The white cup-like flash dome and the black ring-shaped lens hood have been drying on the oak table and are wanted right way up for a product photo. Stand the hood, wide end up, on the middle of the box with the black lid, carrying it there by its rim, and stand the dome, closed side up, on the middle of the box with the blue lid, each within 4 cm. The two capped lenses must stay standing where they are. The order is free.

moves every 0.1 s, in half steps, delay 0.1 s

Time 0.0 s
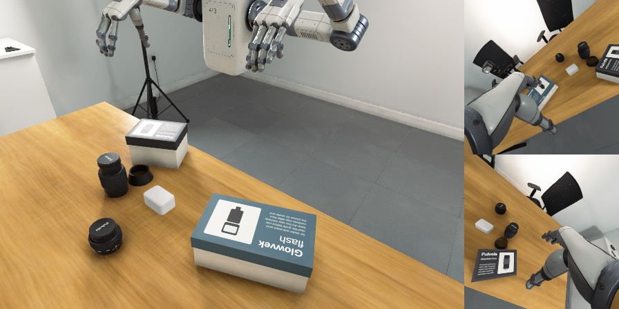C534 R431557452500600500437500422096t515488623i521606624m504606625r487607622l472604602e409529526 L520554419500600501564500577096t515512623i521394624m504394625r487393622l472396602e581547464

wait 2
Li501500500r500511501l500502501
Li502500500m501500500r500542494l502524507
Lm502500500r502564467l506554496
Li502500500r503552448l507561468
Lr502524456l504538454
Ll502512463
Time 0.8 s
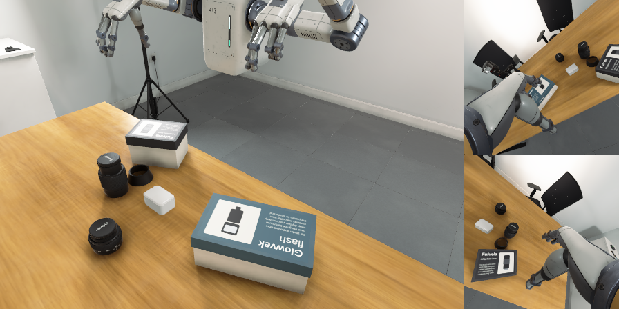C534 R431557452500600500437500422096t515488623i521606624m504606625r487607622l472604602e409529526 L520554419500600501564500577096t515512623i523395624m506394625r489457592l477450598e581547464

Lr500500495l500500483
Lr500499495l501500494
Lr500499496
Ri501500500r500489501l500498501
Ri502500500m501500500r500458494l502476507
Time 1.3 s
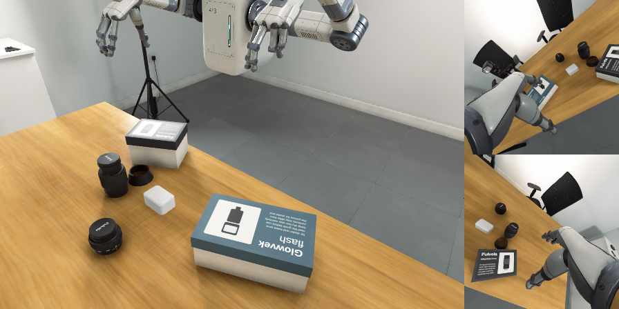C534 R431557452500600500437500422096t515488623i521606624m504606625r487607622l472604602e409529526 L520554419500600501564500577096t515512623i524395624m506394625r490460567l479461560e581547464

Rm502500500r502436467l506446496
Rm502500500r503449447l507439468
Ri501500500r502476456l505460455
Rl501489465
Rl500501483
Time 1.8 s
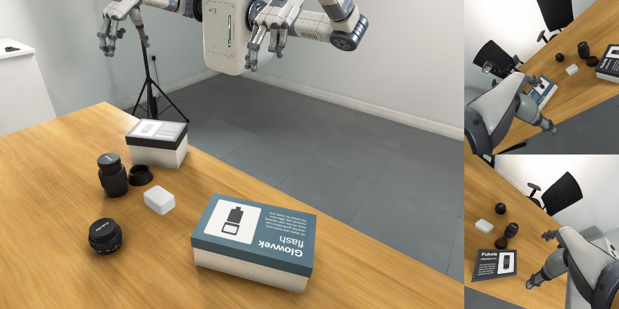C534 R431557452500600500437500422096t515488623i523605624m506606625r490540574l479538577e409529526 L520554419500600501564500577096t515512623i524395624m506394625r490460567l479461559e581547464

Rr500500498l500501494
R500504500r500501496l501500496 L500504500
R500512500e500512500 L500512500e500512500
R500524500r500500498e500526500 L500524500e500524500
R500536500r500500499e500536500 L500536500e500536500
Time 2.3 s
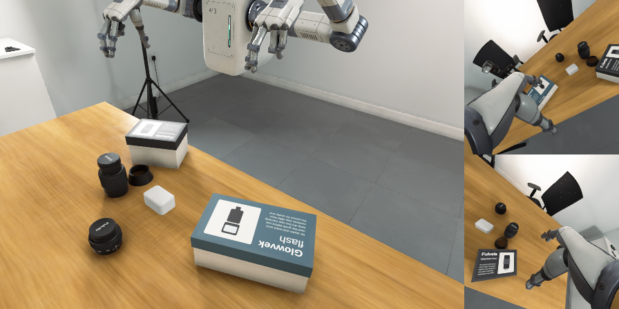C534 R431558452500600500437500422096t515488623i524605624m506606625r490540568l479539560e409530526 L520555419500600501564500577096t515512623i524395624m506394625r490460567l479461559e581548464

R500546500e498542500 L500546500e500546500
R500548500e498544500 L500548500e500550500
R500544500e500542500 L500544500e500544500
R500544500e500544500 L500544500e500544500
R500542500e500542500 L500542500e500542500
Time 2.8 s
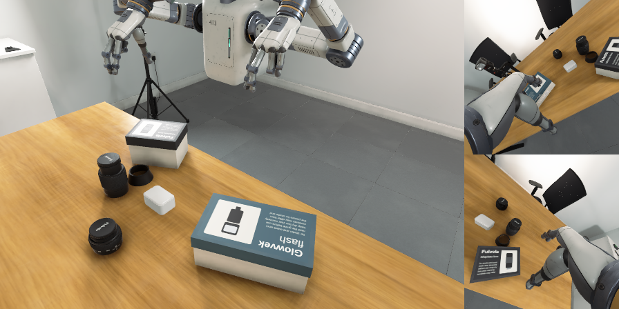C534 R431570452500600500437500422096t515488623i524605624m506606625r490540566l479539559e409541527 L520567419500600501564500577096t515512623i524395624m506394625r490460567l479461559e580560464

R500542500e500542500 L500542500e500542500
R500542500e500542500 L500542500e500542500
R500538500e500540500 L500538500e500538500
R500538500e500538500 L500538500e500538500
R500540500e500540500 L500540500e500540500
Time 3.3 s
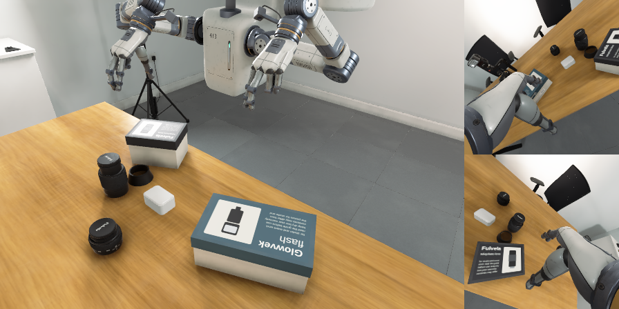C534 R431581452500600500437500422096t515488623i524605624m506606625r490540566l479539559e409552527 L520578419500600501564500577096t515512623i524395624m506394625r490460567l479461559e580571464

R500540500e500540500 L500540500e500540500
R500536500e500538500 L500536500e500536500
R500538500e500538500 L500538500e500538500
R500536500e500536500 L500536500e500536500
R500538500e500536500 L500538500e500538500
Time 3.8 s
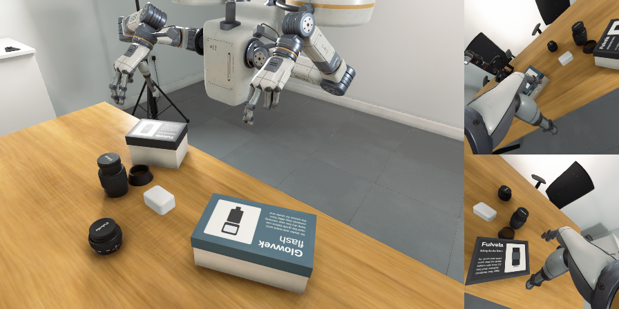C534 R431592452500600500437500422096t515488623i524605624m506606625r490540566l479539559e409563526 L520589419500600501564500577096t515512623i524395624m506394625r490460567l479461559e580582464

R500534500e500534500 L500534500e500534500
R500526500e502530500 L500526500e500526500
R500514500e504522499 L500514500e500514500
L500504500e500504500
hold
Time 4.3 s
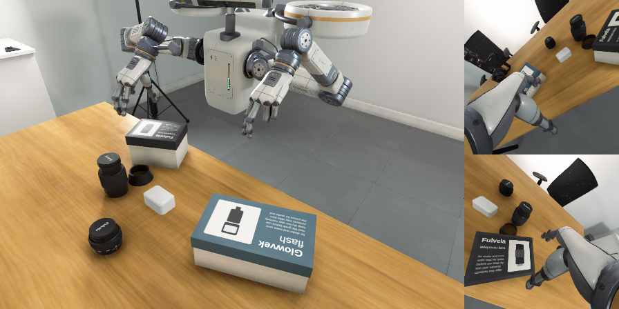C534 R431600452500600500437500422096t515488623i524605624m506606625r490540566l479539559e409571526 L520597419500600501564499577096t515512623i524395624m506394625r490460567l479461559e580589464

hold
R500504500
hold
R498498502498500498500t500511501i500485501m500488500 L496502501t500489501i500515501m500512500
R499494504495498495500 L488504500500502500500
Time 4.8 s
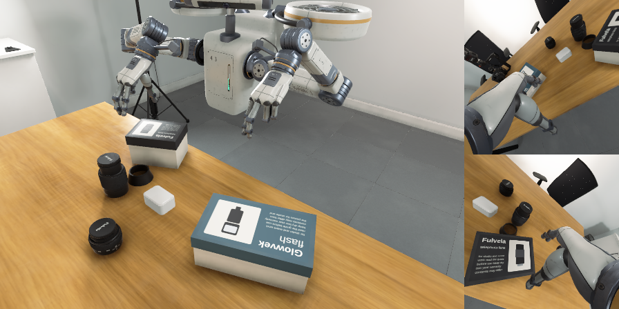C534 R431599452500600500437500422096t515488623i524605624m506606625r490540566l479539559e409571526 L520597419500600501564500577096t515512623i524395624m506394625r490460567l479461559e581589464

R497486507491496487500t500513501i500487500m500488500 L476508501500506500500t500487501i500513500m500512500
R496478511486494480500t500512500i500490500m500488500 L461510499498510498500t500488500i500510500m500512500
R495472515481490475500t500513500i500488500m500488500 L447512500498512498500t500487500i500512500m500512500
R493470516479490474500t500512500i500490500m500488500 L435516501498514500500t500488500i500510500m500512500
R493468516478490472500t500504500i500495500m500495500 L429518500498516500500t500496500i500505500m501505500
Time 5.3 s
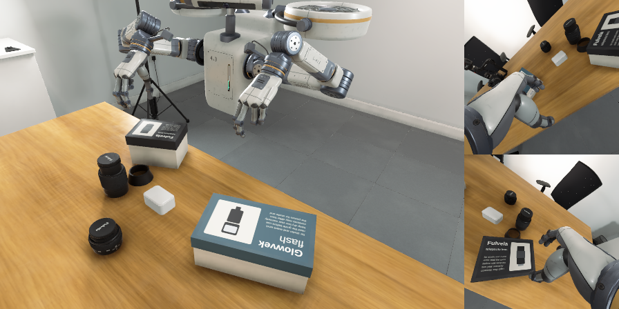C534 R431595454514598490441500419063t515507624i524584626m506587625r490540566l479539559e404573533 L511599419501600500569499573063t515493624i524416626m506414625r490460567l479461559e580582464

R495468515478490472500t500503500i500498500m500495500 L426520498498518498500t500496500i500502500m501505500
R493468518478490472500t500503500 L424518499498518498500t500497500m500503500
R495470515478490472500 L426518498496518501500t500501500m500501500
R495470515476490472500t500506499i500496499m500497499r500500499 L424518499496518501500t500494499i500504499m500503499r500500499
R495470515478490472500t500500499i500499500m500499500 L424518499498518500500t500499500i500501500m500501500
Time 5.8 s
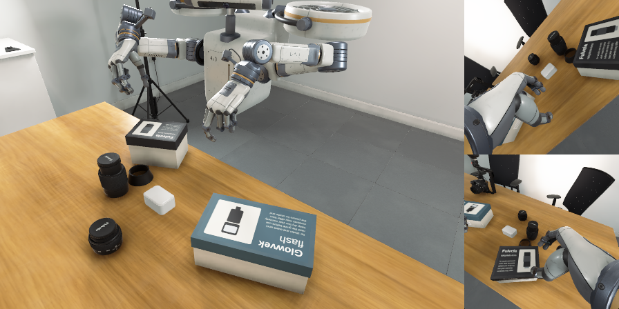C534 R430585458540587473448497415049t515514624i524578626m506579625r490540566l479539559e397581545 L492604419502600498579499561049t515486624i524422626m506421625r490460567l479461559e571563462

R493470516478490472500t499500500i500501500 L422518499498518500500t500493500i500503500m500504500l500500499
R495470515478490472500t500499500 L423518501496518501500t500501500i500498500m500499500l500499500
R497472515479490474500t500500501i500501500 L425516501496516501500t500501500m500499500
R495472515478490472500 L425518501498518500500i500498500l500500501
R494472513478490472500 L425518501498518500500
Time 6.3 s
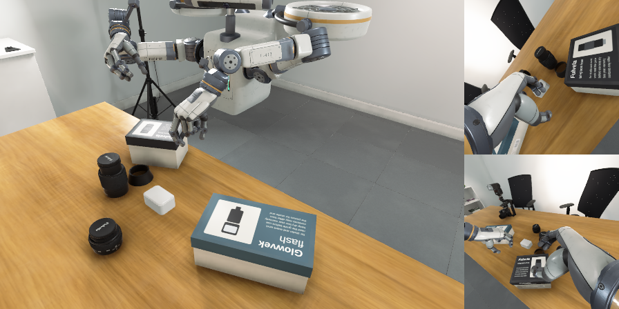C534 R430576462564567461455491411047t515516624i524578625m506578625r490540566l479539559e393589554 L472609419503600496588500547045t515483624i524423625m506423625r490460566l479461559e554554457

R494470513478490472500 L425518501498518500500
R496470513478490472500 L425518501496518501500
R496472513478492472500 L427520500496516501500
R496472513478490472500 L431522499498516500500
R496472513476490472500 L439528500498514500500
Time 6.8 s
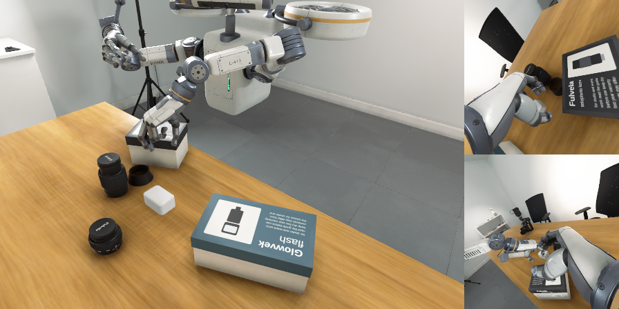C534 R429567465581539457459484410047t515516625i524578625m506578625r490540566l479539559e393598560 L451614419502600493595500532047t515484624i524422625m506422625r490460566l478461560e536555452

R498474511479490474500 L453532499498510500500
R500474510481490475500 L469532500498508500500
R498478509483492477500 L480530500
R497486507487496484500 L492524500
R499492504492498491500 L498518500500500500500
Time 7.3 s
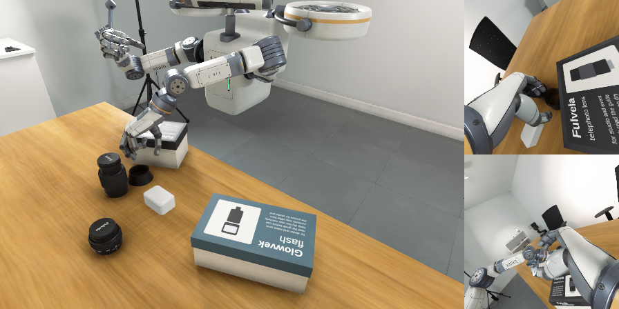C534 R428559468591510459462476410047t515516625i524578625m506578625r490540566l479539559e395608560 L440622419502600492597500523047t515484624i524422625m506422625r490460566l478461560e524560449

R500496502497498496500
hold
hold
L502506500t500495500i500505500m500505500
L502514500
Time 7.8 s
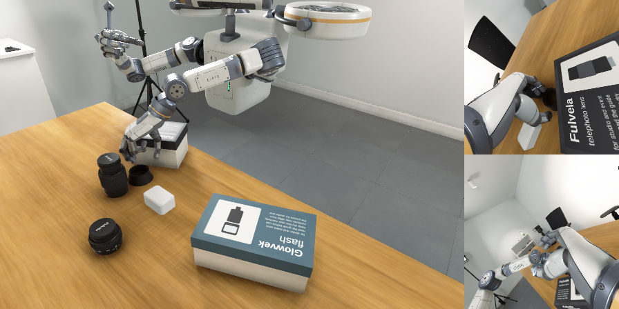C534 R428558469592505460463475411047t515516625i524578625m506578625r490540566l479539559e396609559 L440624419502600492597500523047t515484624i524422625m506422625r490460566l478461560e524561449

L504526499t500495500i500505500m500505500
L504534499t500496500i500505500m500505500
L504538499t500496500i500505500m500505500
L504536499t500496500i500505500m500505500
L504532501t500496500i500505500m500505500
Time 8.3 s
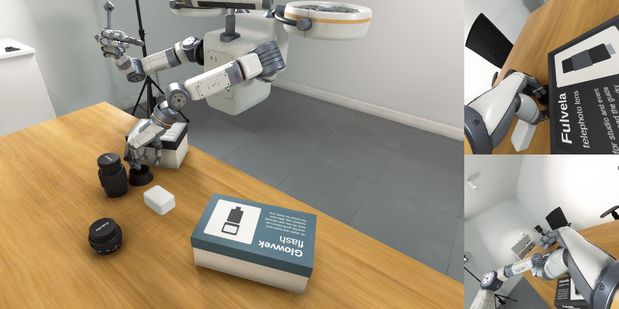C534 R428558469592505460463475411047t515516625i524578625m506578625r490540566l479539559e396609559 L441631419502600492597500523032t515477624i524430625m506430625r490460566l478461560e524563448

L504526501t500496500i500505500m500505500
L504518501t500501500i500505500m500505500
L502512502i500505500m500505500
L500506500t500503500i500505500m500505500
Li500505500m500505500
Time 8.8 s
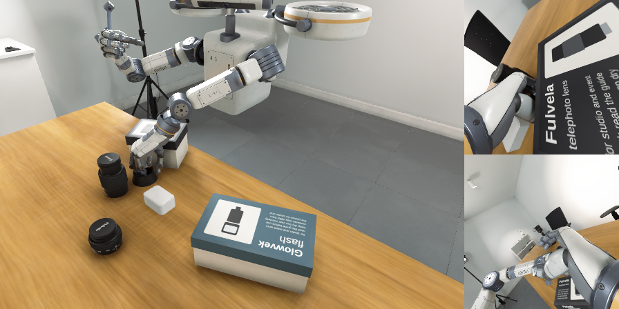C534 R428558469592505460463475411047t515516625i524578625m506578625r490540566l479539559e396609559 L442637419502600492597500523022t515475624i524438625m506438625r490460566l478461560e524565447

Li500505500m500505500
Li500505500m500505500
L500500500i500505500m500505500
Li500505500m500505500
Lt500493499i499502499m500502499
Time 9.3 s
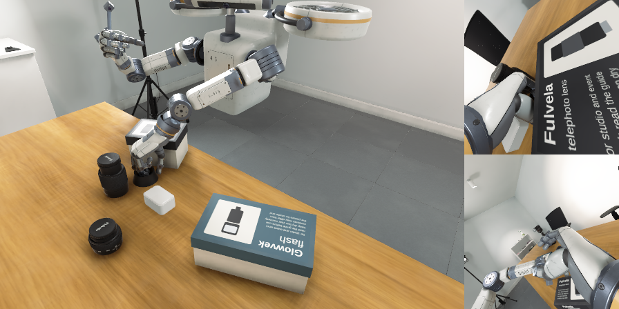C534 R428558469592505460463475411047t515516625i524578625m506578625r490540566l479539559e396609559 L442638419502600492597500523016t515477624i524446626m506446625r490460566l478461560e524565447

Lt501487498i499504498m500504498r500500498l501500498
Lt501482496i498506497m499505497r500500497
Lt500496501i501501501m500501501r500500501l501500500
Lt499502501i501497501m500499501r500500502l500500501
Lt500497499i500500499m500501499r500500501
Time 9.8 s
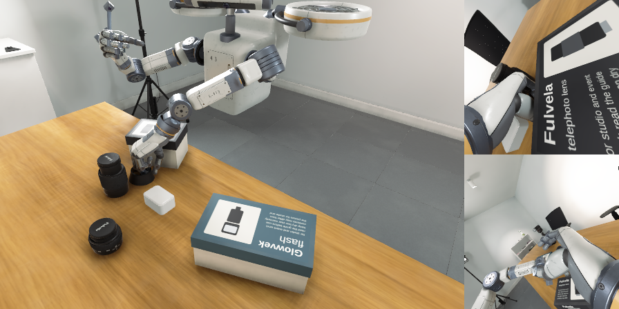C534 R428558469592505460463475411047t515516625i524578625m506578625r490540566l479539559e396609559 L442638419502600492597500523001t516466623i523450625m506450624r490460564l479461558e524565447

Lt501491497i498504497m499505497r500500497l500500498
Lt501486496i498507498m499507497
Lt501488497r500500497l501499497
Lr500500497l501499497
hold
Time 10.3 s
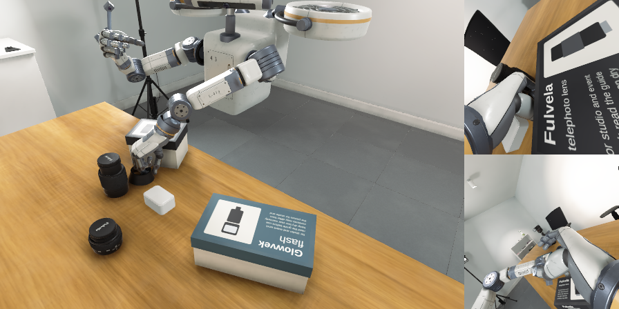C534 R428558469592505460463475411047t515516625i524578625m506578625r490540566l479539559e396609559 L442638419502600492597500523000t515465623i523450625m505451624r490460563l479461557e524565447

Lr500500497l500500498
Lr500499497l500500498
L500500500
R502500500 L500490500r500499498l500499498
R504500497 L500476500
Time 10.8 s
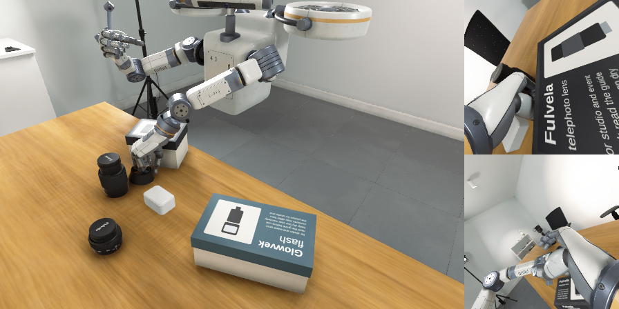C534 R428558469592505460463475411047t515516625i524578625m506578625r490540566l479539559e396609559 L442637419502600492597500523000t515465624i523451625m505452624r490459558l479460553e524565447

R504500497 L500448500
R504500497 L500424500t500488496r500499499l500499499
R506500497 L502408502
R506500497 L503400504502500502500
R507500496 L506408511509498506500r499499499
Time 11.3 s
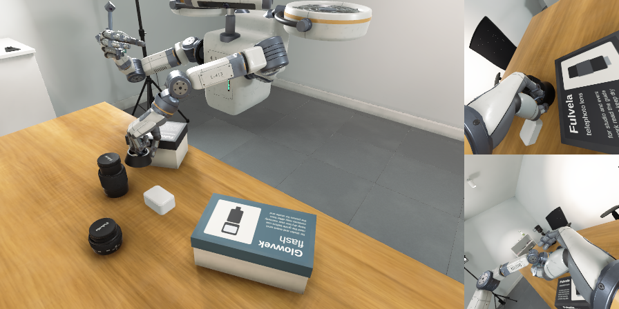C534 R429558468592505460463475411047t515516625i524578625m506578625r490540566l479539559e396609559 L442619419502600492597500523000t515465624i523451625m505452624r490458557l478458551e526560449

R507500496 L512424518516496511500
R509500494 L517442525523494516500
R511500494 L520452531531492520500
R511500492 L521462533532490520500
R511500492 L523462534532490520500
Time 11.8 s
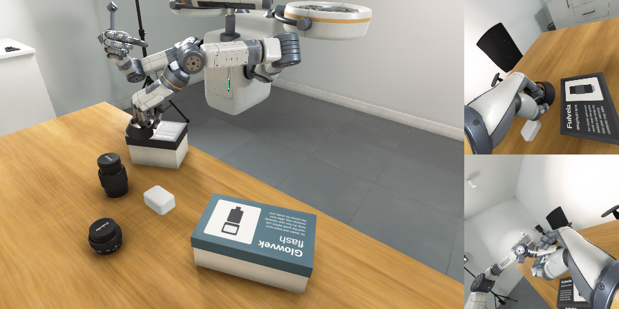C534 R432558467592505460463475411047t515516625i524578625m506578625r490540566l479539559e396609558 L445601426488599512595508530000t515465624i523451625m505452624r490458556l478458551e535557450

R511500494 L523462534531490522500
R511500492 L523464534533490522500
R511500492 L521464535533492522500
R513500491 L521464535533492522500
R513500491 L523464534531492520500
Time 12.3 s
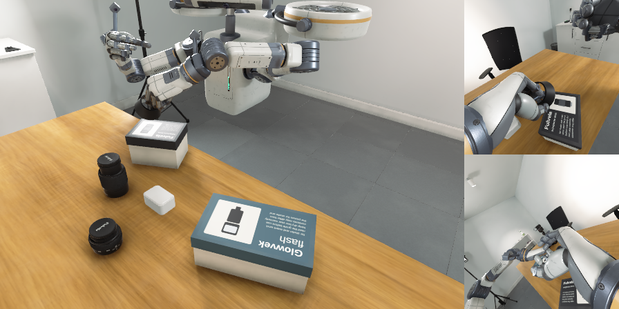C534 R435558465592505460463475411047t515516625i524578625m506578625r490540566l479539559e396609556 L451591437466586537589517542000t515465624i523451625m505452624r490458556l478458551e549561451

R513502491 L523464534531492520500
R511502492 L521464537533490522500
R511500494 L521464537533490522500
R511500494 L521466535532492520500
R511500494 L521466535531492520500m500504498
